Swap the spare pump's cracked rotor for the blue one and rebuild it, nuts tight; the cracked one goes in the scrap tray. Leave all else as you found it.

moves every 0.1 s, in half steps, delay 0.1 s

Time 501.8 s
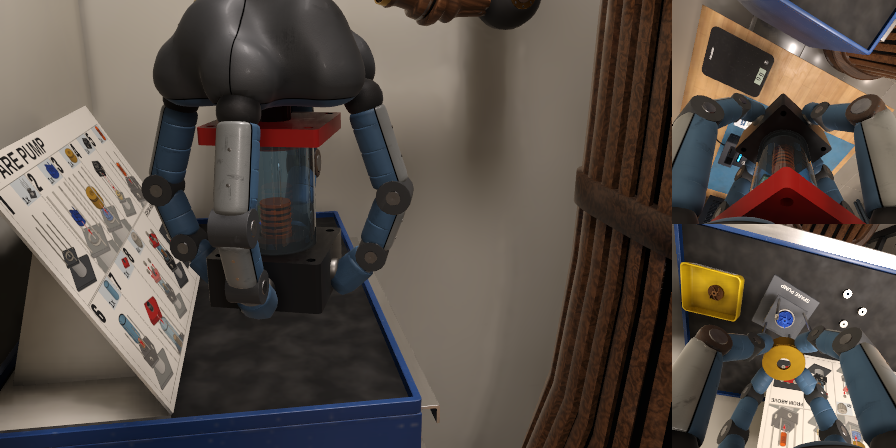C518 R469544496500600500458500409042t500469678i530500679m499532678r468500679e567495525 L488541349500600500518500598065t500541679i542500678m500457678r457501678e589459322

R501526502 Lt499473487
R501558502
R503584503
R503596503 Lt499474488
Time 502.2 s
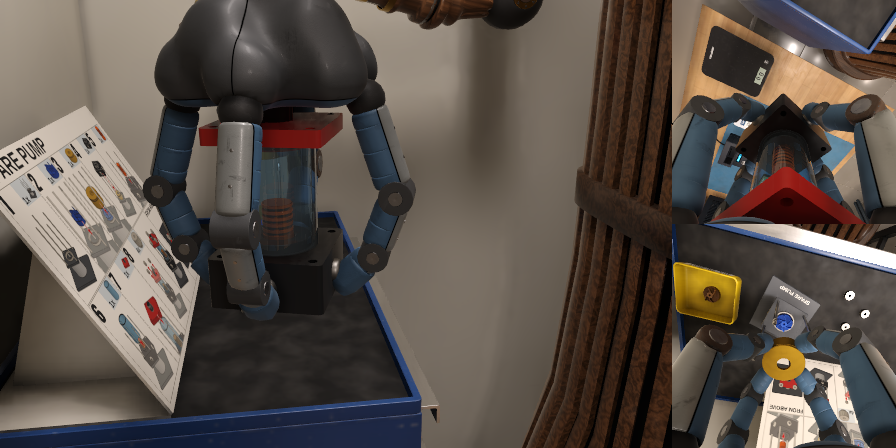C518 R469550495500600500458500409042t500469678i530500679m499532678r468500679e568495526 L489541349500600500518500598065t500541679i542500678m500456678r457501678e589459322

R503592503
R503576503
R503556503i481499491m501484492 Lt499473487
R501540502
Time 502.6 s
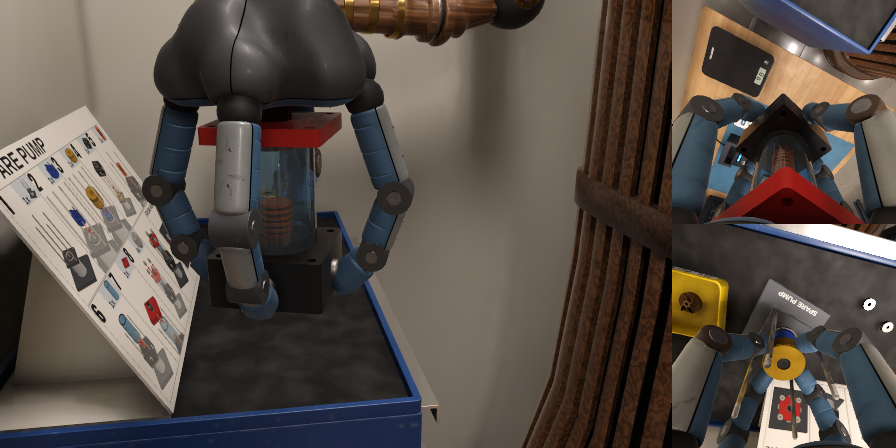C518 R469570495501600500458500409042t500469678i530500679m499532678r468500679e569495526 L488541349500600500518500598065t500541679i542500678m500456678r457501678e589459322

R501522502
Lt499474488
R503500503
hold
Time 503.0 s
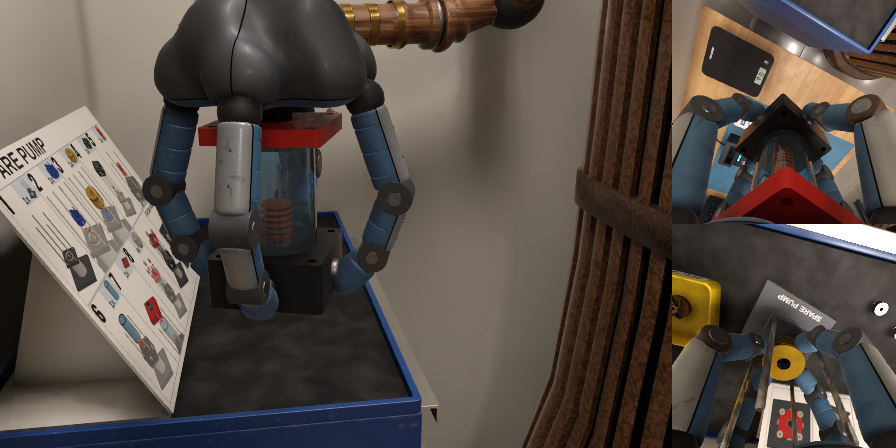C518 R469576495500600500458500409042t500469679i530500679m500531678r468500679e568495526 L488541349500600500518500598065t500541679i542500678m500456678r457501678e589459322

Lt499473487
hold
R501500502
R501510502 Lt499474488
R501516502
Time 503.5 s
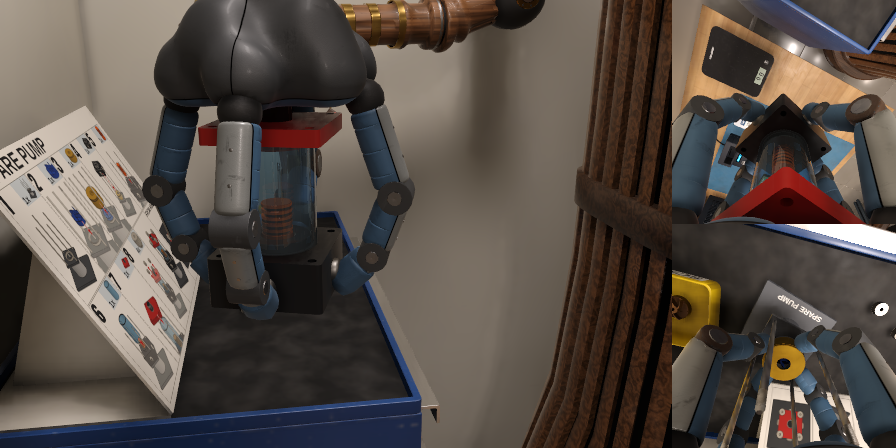C518 R469576495500600500458500409042t500469679i530500679m500531678r468500679e569495526 L488541349500600500518500598065t500541679i542500678m500456678r457501678e589459322

R501512502
Lt499473487
hold
hold
